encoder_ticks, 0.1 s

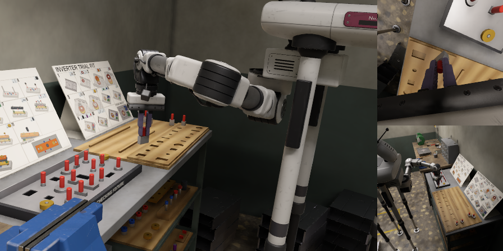R joints -90 104 80 127 73 89 8, 578 154 975, 0 0 -100, 71 70 0, 11. Torso joints 616. Camera -30 1107 1294, 42 -87 -25, -89 -45 9
1019,3232,2955,3492,2873,3064,2134,11,616

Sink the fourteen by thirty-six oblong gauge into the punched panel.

964,3230,2969,3440,2885,3077,2151,0,616
